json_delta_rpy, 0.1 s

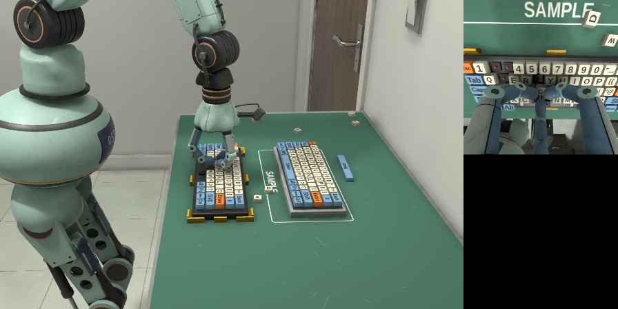R 380 -218 43, 0 0 -100, -49 -87 0, 13, tips 0 -14 132, 13 7 133, -12 8 133. Base. Camera 380 -1203 540, 3 90 -43, 100 -3 0

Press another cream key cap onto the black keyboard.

{"arm": {"position": {"x": 0.7, "y": 0.3, "z": -0.2}, "grip": 0.02, "thumb": {"thumb_x": 0.0, "thumb_y": 1.1, "thumb_z": 1.0}, "index": {"index_x": -1.1, "index_y": -0.6, "index_z": 0.0}, "middle": {"middle_x": 0.9, "middle_y": -0.6, "middle_z": 0.0}}}
